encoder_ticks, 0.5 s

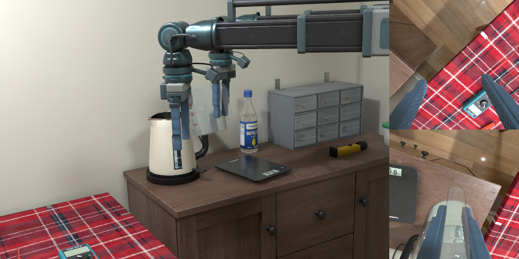R joints 0 115 104 -1 -88 31, 680 -180 253, 4 -2 -100, 53 85 0, 22. L joints -5 102 153 0 -90 11, 705 109 253, 0 0 -100, -10 99 0, 80. Torso joints 803. Camera 346 1171 563, 28 -93 -25, -96 -28 -5
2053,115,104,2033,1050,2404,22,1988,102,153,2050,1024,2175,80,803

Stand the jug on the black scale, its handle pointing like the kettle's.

2121,75,64,2027,1170,2133,0,1988,102,153,2050,1024,2175,80,803
